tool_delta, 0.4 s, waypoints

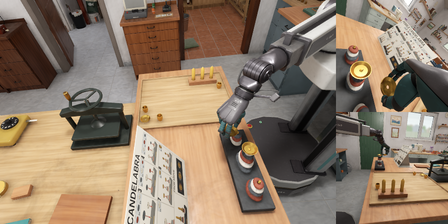R 182 565 425, 0 100 1, -77 1 -64, 46, tips 15 13 122, 24 74 123, 6 74 123, -8 29 64, -16 31 56. Base. Camera 1532, -7 72 69, 100 9 0

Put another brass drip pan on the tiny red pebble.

R621546477499500551486t501520496i498490498m500488497r500500498l501500501 B500500500
